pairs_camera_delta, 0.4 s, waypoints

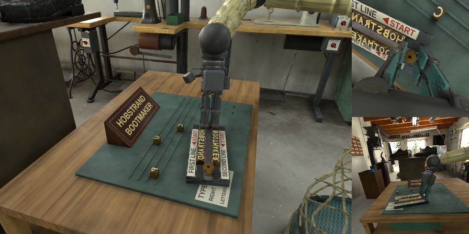R 100 9 721, -3 97 23, 1 -23 97, 24. Base. Camera 432, 0 -86 -50

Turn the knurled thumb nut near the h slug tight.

position x=+0 y=+1 z=+1 rotation rx=-1.7 ry=+47.2 rz=+11.1 grip=-3 | base forward=+0 left=+0 turn_left=+0.0
